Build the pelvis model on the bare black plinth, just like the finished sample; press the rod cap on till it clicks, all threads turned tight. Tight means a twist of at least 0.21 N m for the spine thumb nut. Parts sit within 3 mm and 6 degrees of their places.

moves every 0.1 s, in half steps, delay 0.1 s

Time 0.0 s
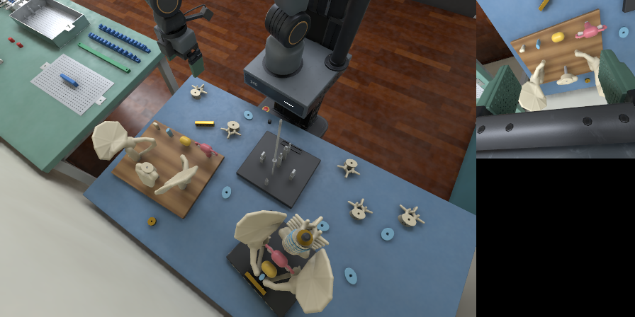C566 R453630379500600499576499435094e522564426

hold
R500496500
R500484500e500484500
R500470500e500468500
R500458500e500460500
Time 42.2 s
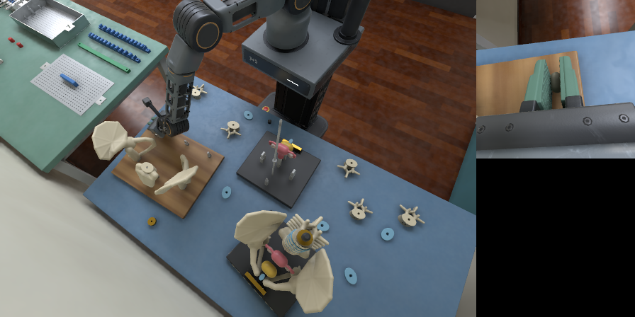C566 R399707381430558542551500586013e467604386

R499474501
R500460500
R503450497
R522442482499502499500
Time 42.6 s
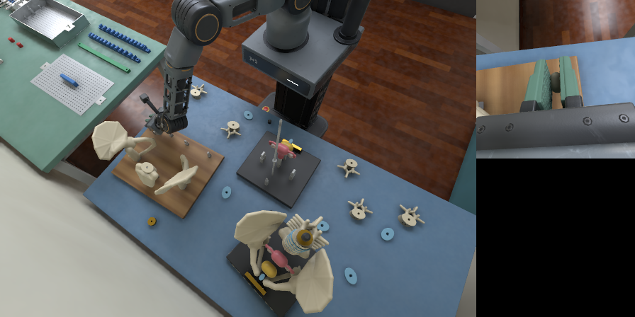C566 R399701381430558542551500586013e468600386

R548434457498506496500
R571434435500508497500
R587442422501510496500
R594450421500510494500
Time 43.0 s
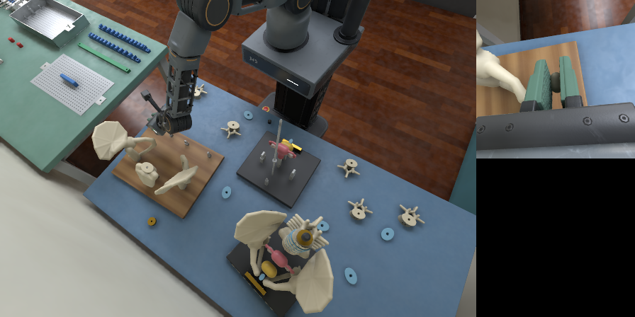C566 R410687370433560544554500584013e475587382

R597452420500510494500
R597454420498510493500
R597452420498508493500
R599450422497508492500
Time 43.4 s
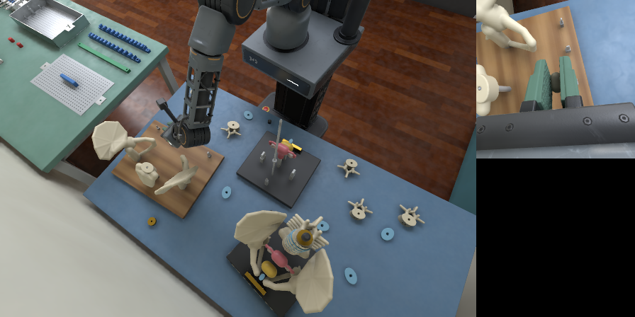C566 R431676353439563547560498580013e489579374

R597448423495508490500
R599448425492508491500
R602450424491506489500
R603456426491504489500
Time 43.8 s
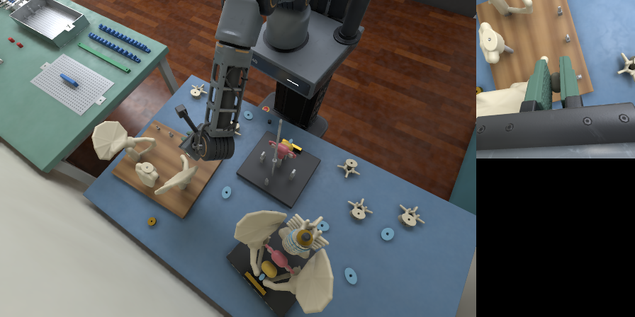C566 R453665336445569547564498577013e502572370

R608460427492502491500
R612466431494498492500
R615476434496496496500
R615498439497494503500
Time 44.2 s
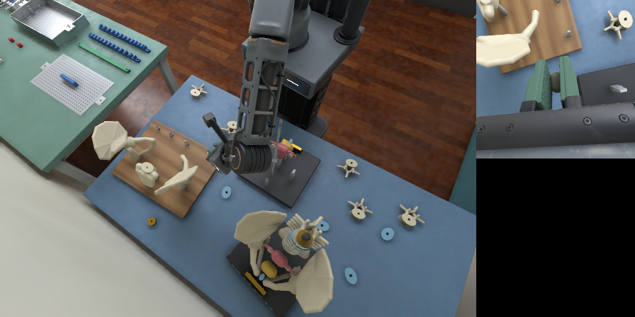C566 R476656321449574543564498577013e514570368

R616524448501492508500
R601558467506492514500
R580590488511490518500
R556606507511492518500
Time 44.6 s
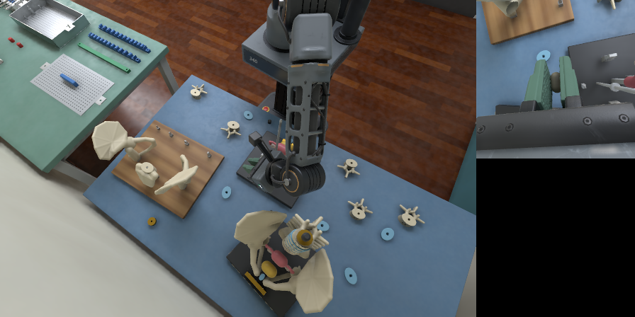C566 R499664312441569543559501581013e528578361

R540608522511496515500
R526590525509500511500
R515568522507502507500
R508540515
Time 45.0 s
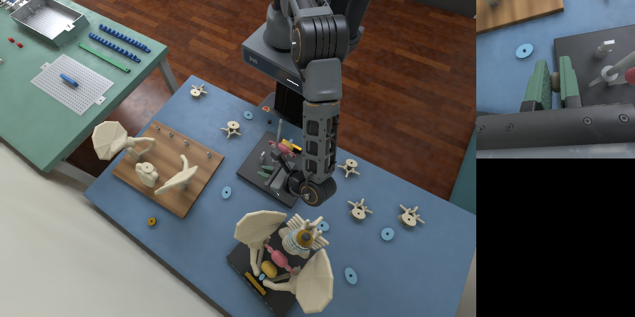C566 R507685316433558546557500582013e535596355

hold
R500502503
hold
hold
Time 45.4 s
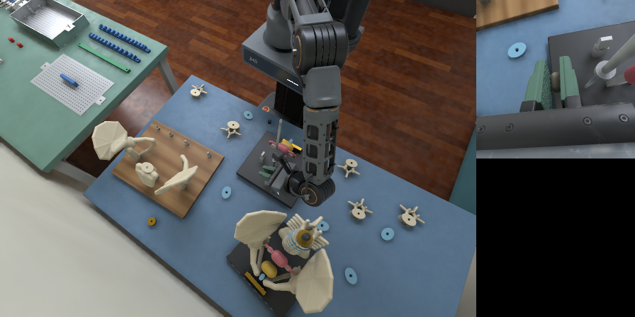C566 R508689318433558547558500582013e536600354

R501512501
R504524501
R504526501
R501520501
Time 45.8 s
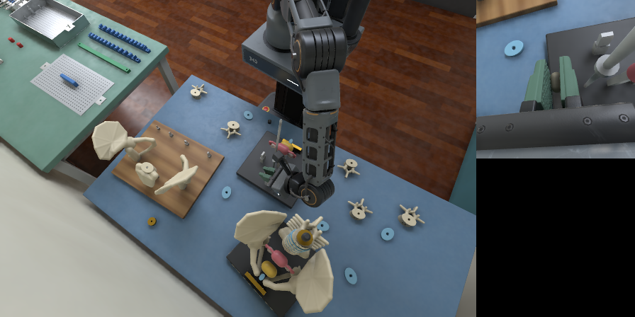C566 R508692318433558547558500582013e536602354

R499520501
R500520500
R500518500
R500516500
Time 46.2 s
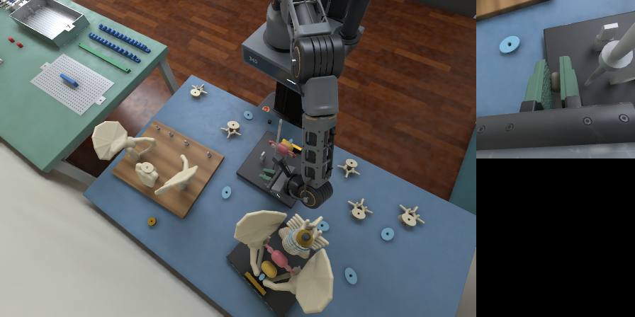C566 R508697318433558547558500582013e536606354

hold
hold
R500506500499500499510
hold
hold
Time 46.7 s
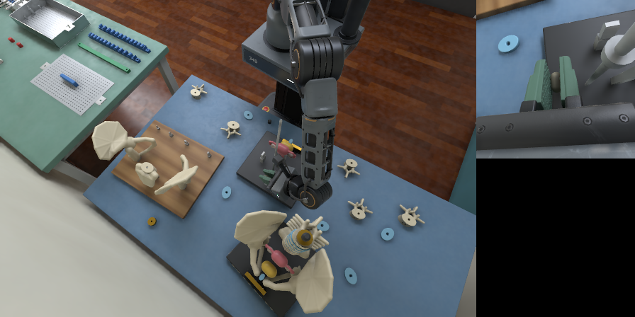C566 R508697318433558547558500582013e536607353

hold
R500502500
hold
R501498499
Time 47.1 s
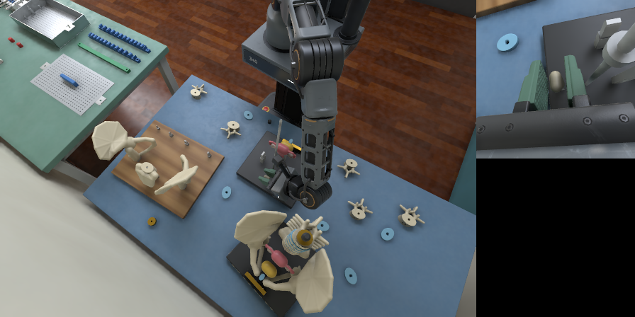C566 R508698318433558547558500582023e536608353

R514486491
R526474483
R530470478501500501500
R526472480
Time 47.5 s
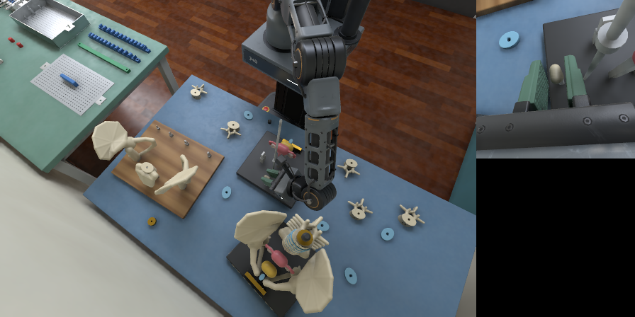C566 R511695316433558547558500582023e538607354

R516482488
hold
hold
hold
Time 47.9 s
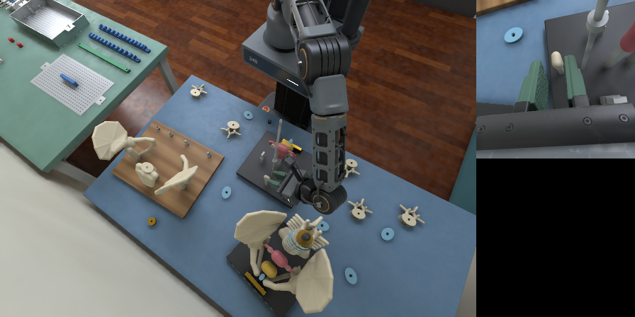C566 R515691313433557547558500582023e540607354

hold
R502492489492496491540
R503478473483494480540
R498452460473496468540
R489430458464502460540
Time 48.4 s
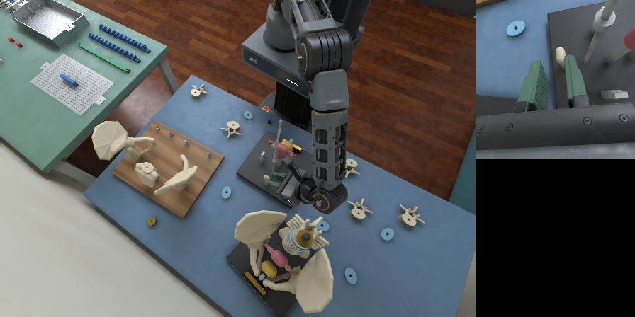C566 R516689311436565542556501583023e539602354

R466412475459524459540
R445408496461546463540
R430426513469566472538
R425448524479580479500
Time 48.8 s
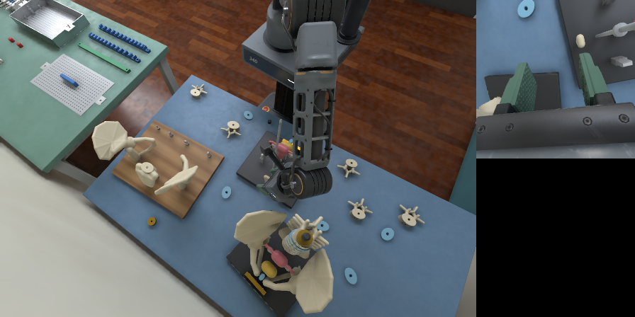C566 R509672305465590527570506571057e528578361

R425470527486586482500
R425482527491588484500
R428488527493588483500
R428490524496588483500
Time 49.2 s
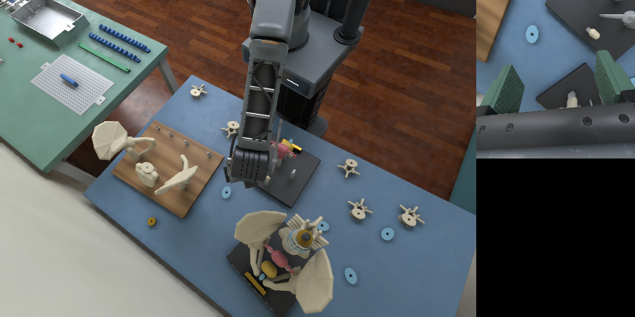C566 R493664310496596528599500515086e513572367

R426492523496586483500
R423492523497586482500
R419492522496586480500
R415494521494586479500
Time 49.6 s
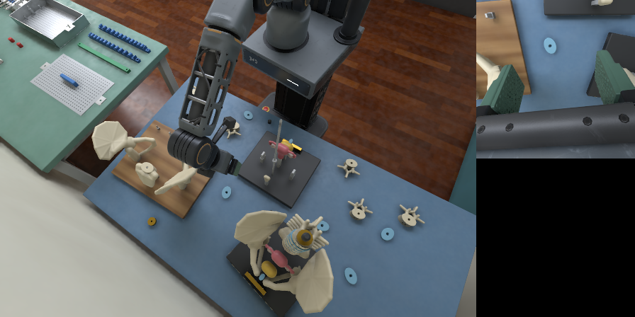C566 R476661315525595517586487450086e498572372

R415498518493584478500
R414502515494584479500
R414510512496584478500
R413516511497584476500
